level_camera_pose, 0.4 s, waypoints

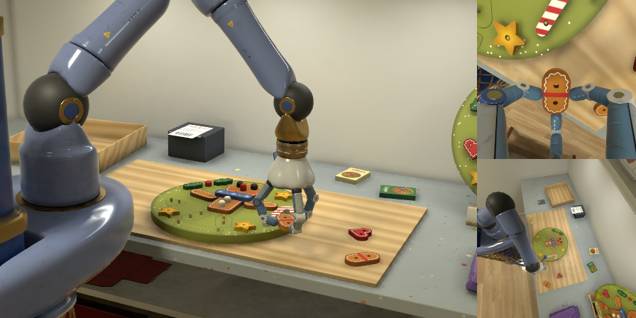R 109 587 1414, 1 100 0, 95 -1 -30, 42, tips 0 -31 132, 25 14 132, -24 14 132. Base. Camera 650, 0 30 95, 100 -2 0
R527647604501600500595499470042t500500500i500500500m500500500 B500500500

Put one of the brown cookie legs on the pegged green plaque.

R506647619500600501590500457040t500501500i499500500m501500499
